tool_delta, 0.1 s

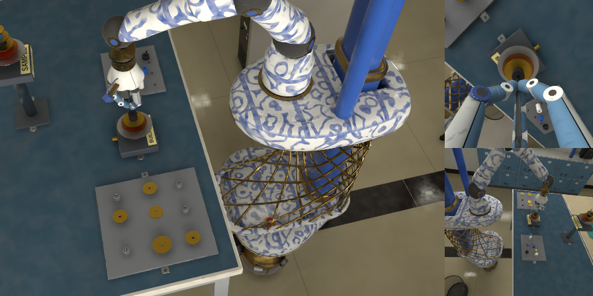R -215 1070 898, -1 100 0, -62 0 78, 0, tips 0 -9 146, 7 2 146, -6 6 146. Base. Camera 2028, 3 82 58, 100 -3 0

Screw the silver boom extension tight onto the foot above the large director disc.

R498499499500500555499t501510494i484500492m509483490 B500500500
